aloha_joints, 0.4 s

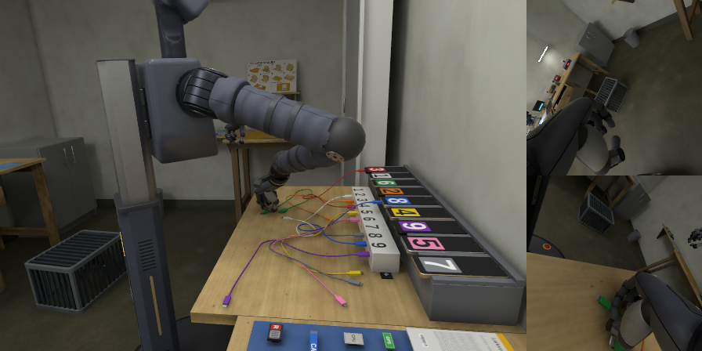R joints 64 50 -110 128 -126 33 157, 294 -70 -2, 18 5 -98, -24 97 0, 0, tips 17 38 106, 19 52 108, 7 44 74, -10 40 66, -21 39 59. L joints 111 63 -128 111 -95 106 -29, 389 412 147, -19 -7 -98, 34 -94 0, 7, tips 18 -32 107, 18 -62 108, 7 -44 74, -10 -40 66, -21 -39 59. Torso joints 707. Base. Camera -198 -1008 432, 44 86 -28, 88 -47 -5
[1.937, 1.096, -2.242, 1.942, -1.653, 1.855, -0.499, 0.07, 0.018, -0.032, 0.107, 0.018, -0.062, 0.108, 0.007, -0.044, 0.074, -0.010, -0.040, 0.066, -0.021, -0.039, 0.059, 1.124, 0.873, -1.920, 2.229, -2.195, 0.574, 2.749, 0.00, 0.017, 0.038, 0.106, 0.019, 0.052, 0.108, 0.007, 0.044, 0.074, -0.010, 0.040, 0.066, -0.021, 0.039, 0.059, 0.707, 0.000, 0.000, 0.000]

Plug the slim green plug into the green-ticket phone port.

[1.937, 1.096, -2.242, 1.942, -1.653, 1.855, -0.499, 0.07, 0.017, -0.031, 0.107, 0.017, -0.063, 0.108, 0.007, -0.044, 0.074, -0.010, -0.040, 0.066, -0.021, -0.039, 0.058, 1.123, 0.873, -1.920, 2.229, -2.196, 0.574, 2.749, 0.00, 0.017, 0.042, 0.104, 0.020, 0.046, 0.105, 0.007, 0.044, 0.070, -0.010, 0.040, 0.063, -0.021, 0.039, 0.057, 0.707, 0.000, 0.000, 0.000]
